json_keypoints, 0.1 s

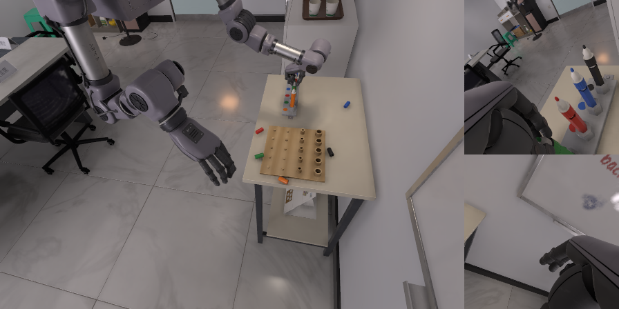R 380 -280 357, 0 0 -100, 100 0 0, 96, tips 15 -12 123, 26 105 124, 5 106 125, -16 106 122, -40 102 103. L 363 424 133, 0 0 -100, 95 -30 0, 8, tips 15 -35 125, 21 -57 126, 5 -58 126, -11 -40 66, -27 -37 59. Base. Camera 658 -564 849, -38 51 -77, 87 49 -10
{"right": {"points": [380.0, -279.7, 477.0, 321.9, -280.0, 357.0, 437.9, -280.2, 356.9], "thumb": [15.0, -12.1, 123.1], "index": [25.9, 105.4, 124.4], "middle": [5.0, 106.3, 125.3], "ring": [-16.1, 106.2, 121.7], "little": [-39.7, 102.0, 103.2]}, "left": {"points": [362.8, 423.3, 253.5, 375.9, 419.6, 133.5, 349.7, 427.8, 133.5], "thumb": [14.9, -34.6, 125.1], "index": [21.3, -56.8, 125.8], "middle": [5.0, -57.5, 125.9], "ring": [-11.3, -40.0, 65.9], "little": [-27.0, -37.5, 59.4]}, "base": [0.0, 0.0, 0.000]}

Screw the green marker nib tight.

{"right": {"points": [379.9, -279.9, 477.0, 321.8, -280.2, 357.1, 437.8, -280.4, 357.0]}, "left": {"points": [362.9, 422.3, 252.5, 371.7, 417.8, 132.5, 354.2, 427.6, 132.5], "thumb": [16.9, -51.6, 120.1], "index": [21.3, -52.8, 123.9], "middle": [5.0, -52.5, 122.9], "ring": [-11.3, -40.0, 62.9], "little": [-27.0, -37.5, 57.4]}, "base": [0.0, -0.2, 0.000]}
